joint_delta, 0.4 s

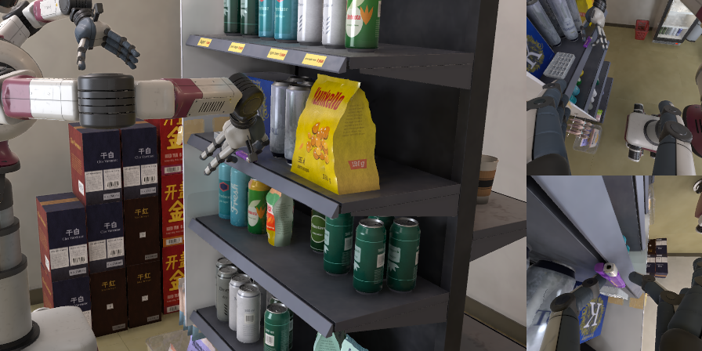R joints 105 69 74 91 127 55 18, 591 -329 266, 35 60 -72, -94 24 -25, 32, tips 0 -21 146, 23 102 129, 0 29 146, -23 100 132. L joints 130 58 86 132 126 47 -98, 364 45 461, 17 -75 -64, -98 -16 -7, 126, tips 0 76 145, 23 -74 147, 0 -74 147, -23 -74 147. Torso joints 255. Camera -81 -1674 630, 46 85 -27, 88 -47 2

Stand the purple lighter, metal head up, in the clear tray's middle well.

R499499499498501502500470t500511495i500492507m500479495r500492507 L500500500500500500500500
